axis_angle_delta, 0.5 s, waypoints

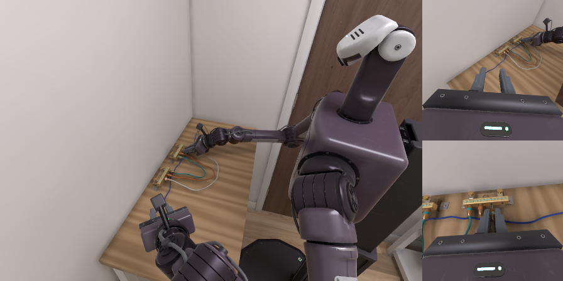R 638 -84 34, 79 19 -59, 24 -97 0, 10. L 416 351 236, 71 -50 -50, -57 -82 0, 28. Base. Camera 153 578 730, 37 -70 -61, -87 -49 3

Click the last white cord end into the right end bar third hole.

right position: 1.0 0.1 0.0; rotation: 0.97 0.23 0.00 11.0; gripper: 0.0
left position: 0.0 0.0 0.0
